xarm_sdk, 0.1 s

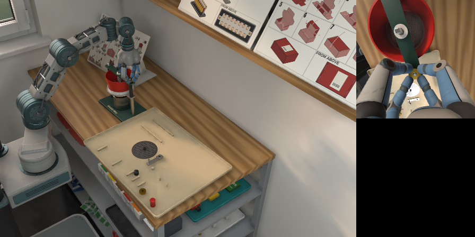R 585 119 230, 1 1 -100, 52 -85 -1, 20, tips 0 -21 155, 19 0 157, 0 18 156, -21 0 157. Base. Camera -183 -1283 1263, 47 62 -63, 80 -60 1
arm.set_servo_cartesian([584.9, 119.4, 230.4, -179.7, -0.9, 31.4])
arm.set_gripper_position(108)
arm.move_thumb(0.0, -21.2, 155.4)
arm.move_index(18.6, 0.0, 156.9)
arm.move_middle(0.0, 18.1, 156.3)
arm.move_ring(-20.8, 0.0, 156.8)
base.move(0.0, 0.0, 0.0)

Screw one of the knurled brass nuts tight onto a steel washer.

arm.set_servo_cartesian([582.9, 120.0, 229.7, -179.2, -0.6, 6.2])
arm.set_gripper_position(0)
arm.move_thumb(0.0, -8.7, 149.9)
arm.move_index(-7.4, 1.0, 141.4)
arm.move_middle(-1.0, -4.1, 143.1)
arm.move_ring(5.7, 1.0, 141.3)
